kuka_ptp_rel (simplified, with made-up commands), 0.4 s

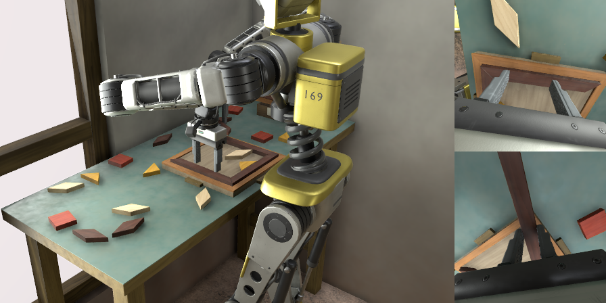R joints 93 50 -120 110 -98 64 -91, 396 -225 79, 0 0 -100, -47 -88 0, 24. L joints 77 20 -108 121 -113 78 7, 270 30 67, 0 0 -100, 99 -15 0, 71. Torso joints 462. Base. Camera -510 1144 782, 48 -75 -45, -84 -54 1

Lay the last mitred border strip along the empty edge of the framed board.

R: PTP_REL {A1 -0.68, A2 -5.85, A3 0.87, A4 -0.50, A5 0.01, A6 0.29, A7 19.68}
R: GRIP(0.5)
L: PTP_REL {A1 3.83, A2 16.47, A3 -2.41, A4 1.40, A5 1.50, A6 -4.87, A7 -17.46}
